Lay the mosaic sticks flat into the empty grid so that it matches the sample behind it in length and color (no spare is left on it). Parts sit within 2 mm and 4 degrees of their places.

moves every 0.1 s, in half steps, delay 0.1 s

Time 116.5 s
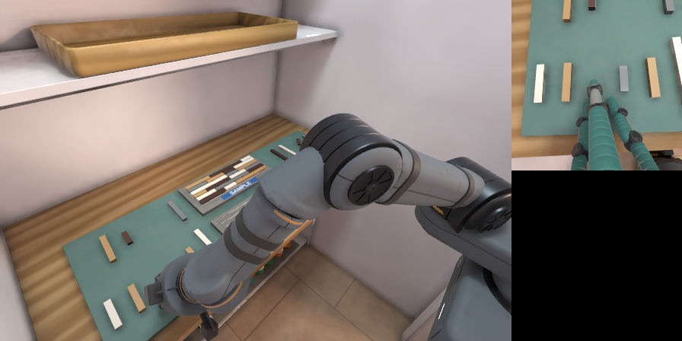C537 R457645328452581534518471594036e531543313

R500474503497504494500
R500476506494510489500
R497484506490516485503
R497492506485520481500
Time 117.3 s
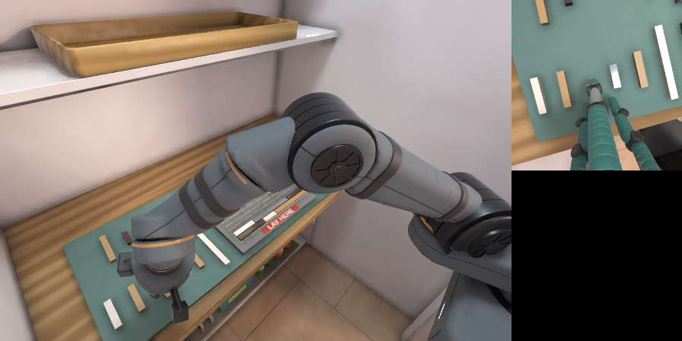C537 R456638330477593527534481592039e522537313

R496502504478522485500
R496502504478522485500
R496502504477522487500
R496504504476522488500
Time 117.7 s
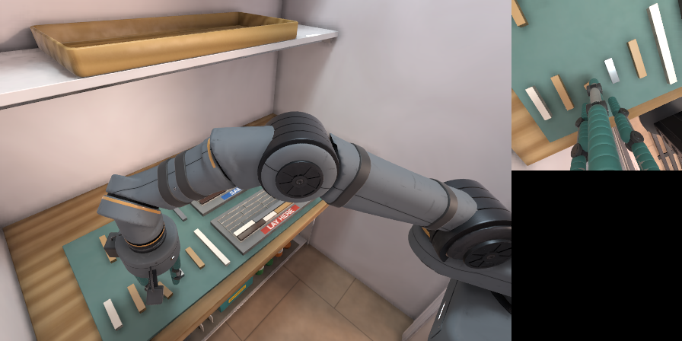C537 R455639331493599513548492587039e516545318

R496504504479518491500
R497502503486512495500
R497500500494506497500
hold
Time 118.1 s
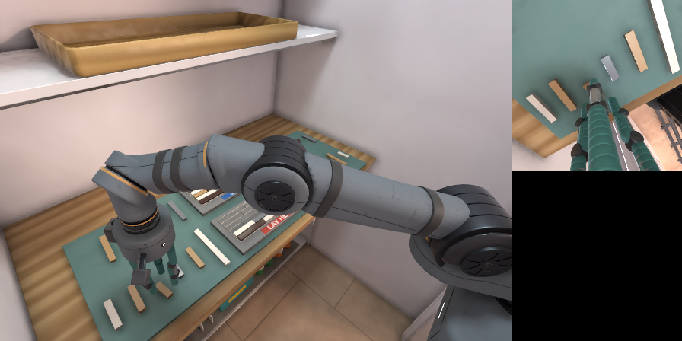C537 R455639332500600500558500582039e512556323

R500502500500500500500
hold
hold
R500514500
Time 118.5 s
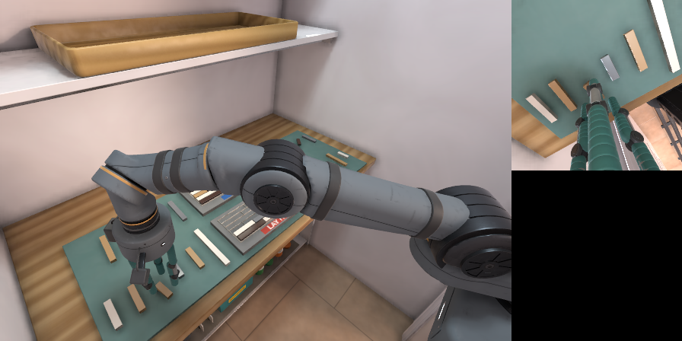C537 R455639332500600500558500582039e512558323

R501534501
R501534501
R500522503500502500480
R500510500
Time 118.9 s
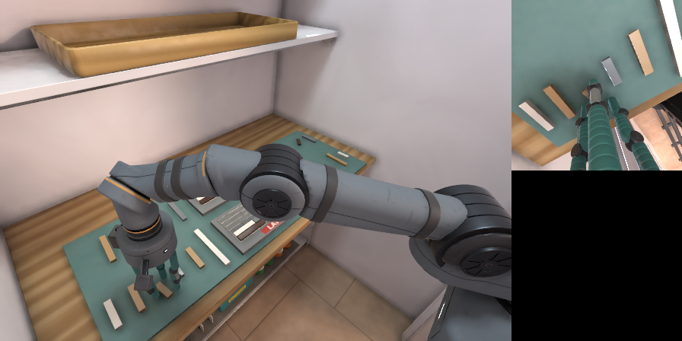C537 R455645332500600500558500581039e512560323

R499502499
hold
R499500499
hold
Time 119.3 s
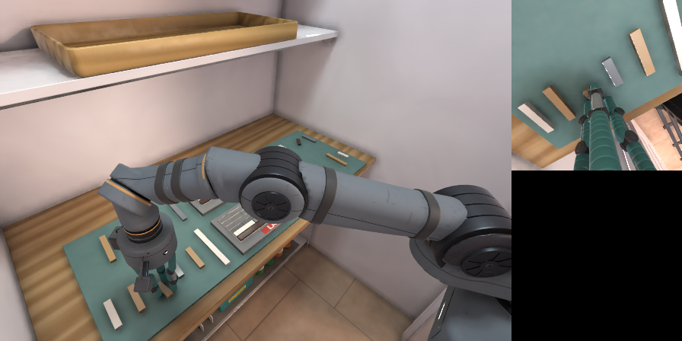C537 R455646332500600500558500581025e511561323

hold
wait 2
R501490501
R503478503500498500500
R507462510499492501500
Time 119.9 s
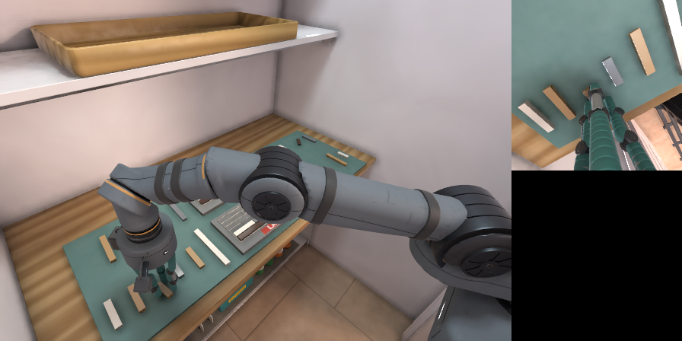C537 R455645332500600500558500581024e512560323

R516454518497484500500
R525462529496474499500
R534476537496468499500
R537488540496466499500
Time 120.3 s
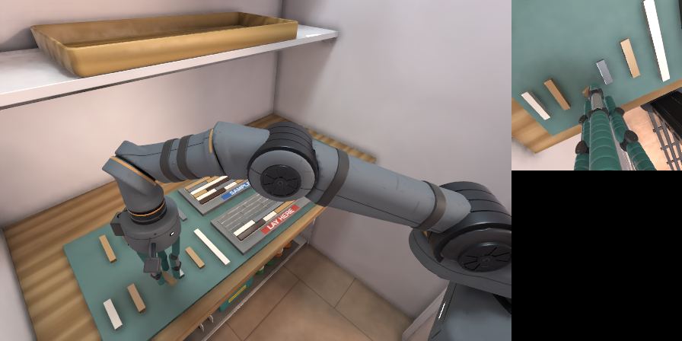C537 R458637336500600499548501588024e515551327

R538492541494464500500
R535496541496464499500
R535498541496464499500
R537500540496464499500
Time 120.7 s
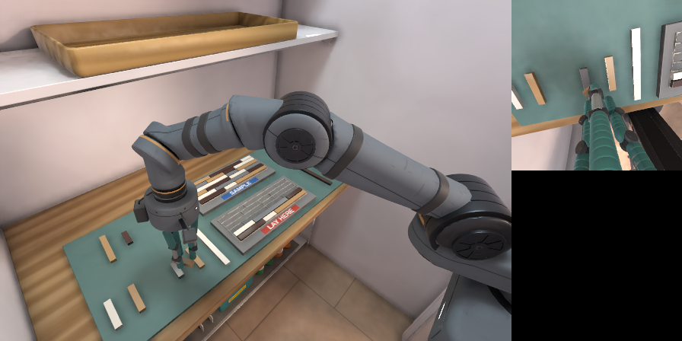C537 R466635345500600496522504597024e520544335

R538500541494464497500
R535498541496466496500
R535500541497466497500
R538502541497464497500
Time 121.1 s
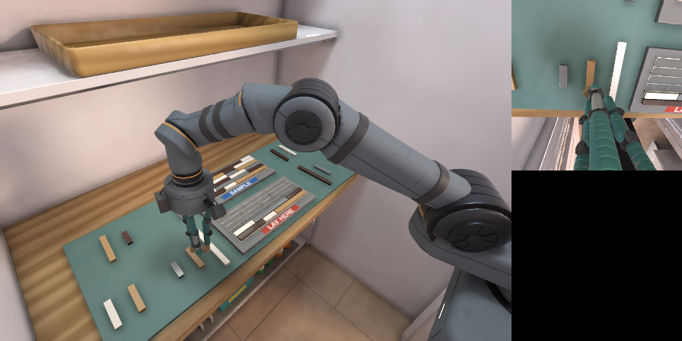C537 R474634354503600493495507600024e524542342

R538502541496464496500
R535500541496464496500
R535502541497464497500
R537502543497464497500
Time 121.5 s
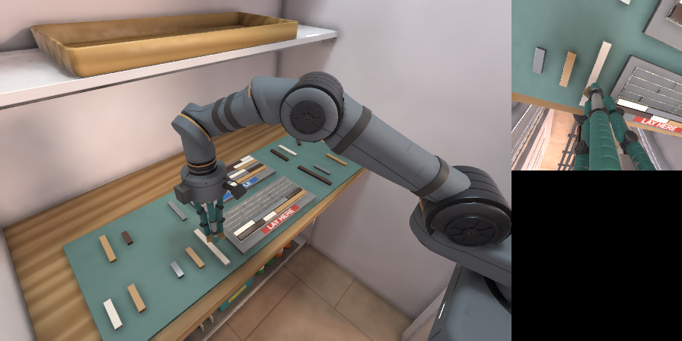C537 R482635363508599492468510594024e527541349

R537504543497464497500
R535506541498464496500
R535510539498466496500
R528514532498474496500
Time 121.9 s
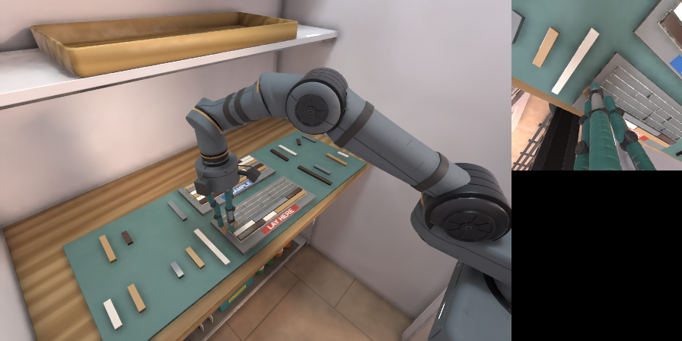C537 R490636373512599493443513581024e530541355

R519516524500482497500
R507510510
hold
hold
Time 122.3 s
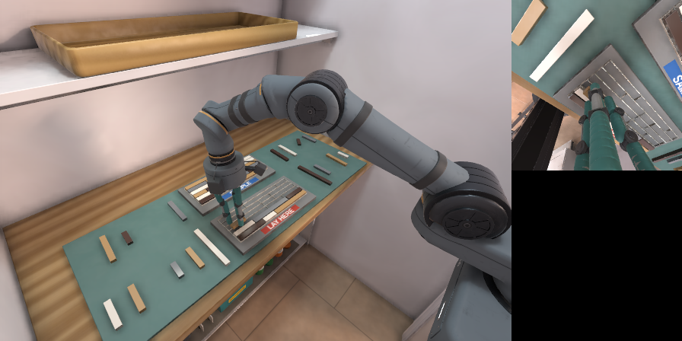C537 R494638378515599494432515572024e531543358

R500500500500498500500
R500500500
hold
R500500500
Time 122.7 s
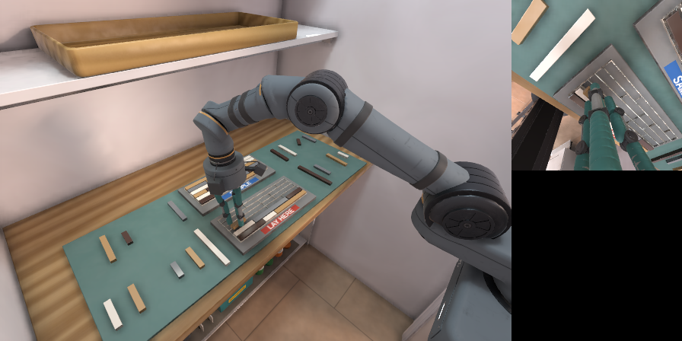C537 R494638378515599494432515572024e531543358

R500506500
R499512499
R501514496499500501500
R503514494
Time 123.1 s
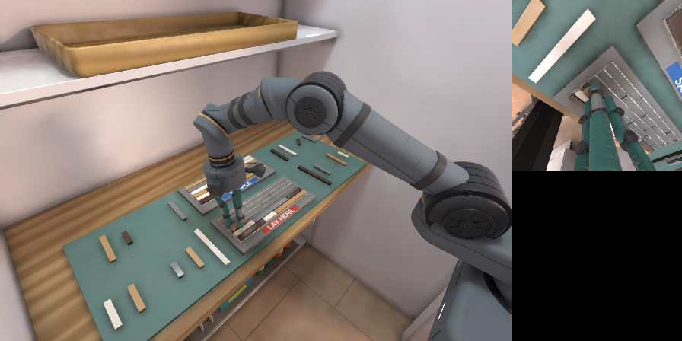C537 R494640377515599494432515572024e531543358

R498508496
R491502495499500501500
R493502496495500506500
R499502501492500509500
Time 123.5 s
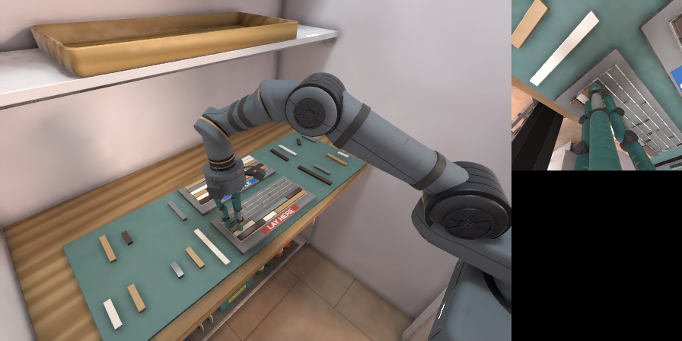C537 R494642376514599493432515571024e530544358

R497502503
R496500504500500503500
R499502501507500507500
R500500500510500512500
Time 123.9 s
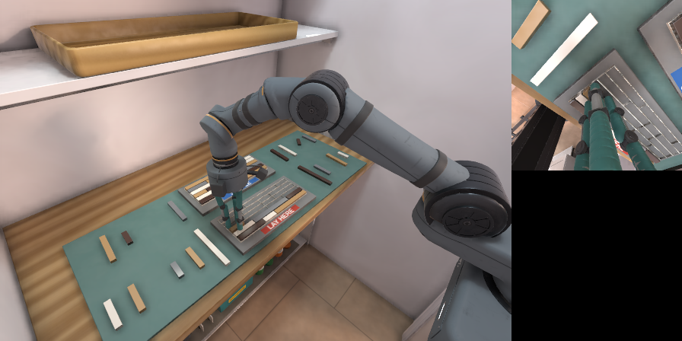C537 R494642377510599490431514571024e532543360

R500500500507500510500
R500500500503500503500
hold
hold
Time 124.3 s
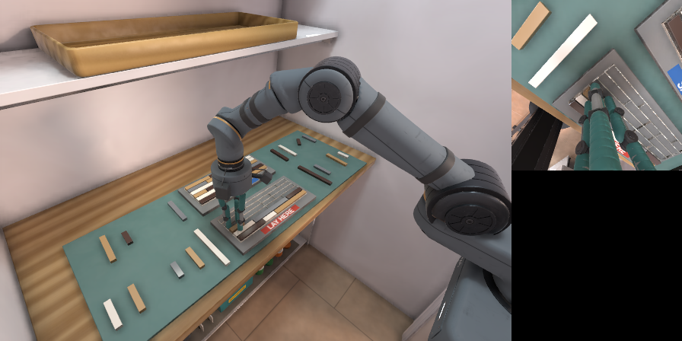C537 R494642377504600495431507572024e535538358

R499502501500500500511
hold
hold
hold
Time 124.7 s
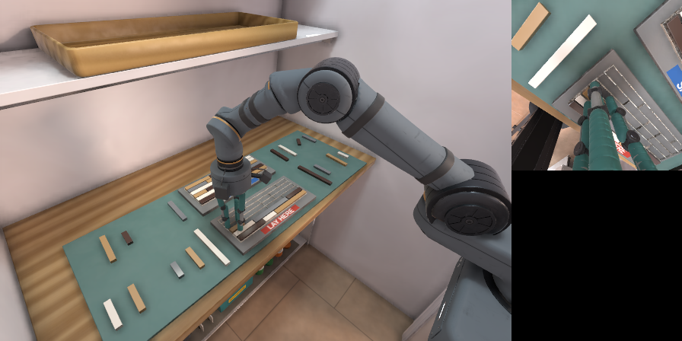C537 R493642377504600495431507572033e535538358

R501500499
R501492499
R500484500
R501486501
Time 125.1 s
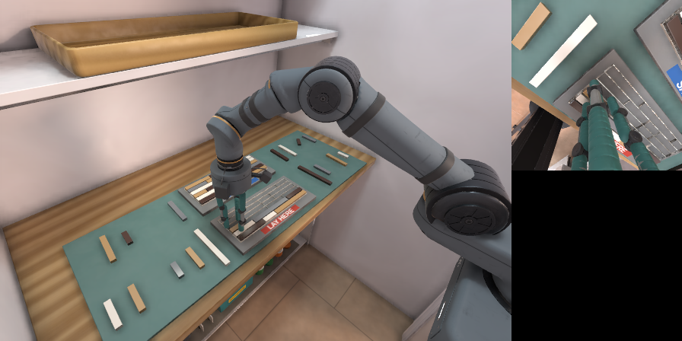C537 R494641377504600495431507572035e535537358

hold
hold
hold
R509490520500506503503
R520480543500514506500
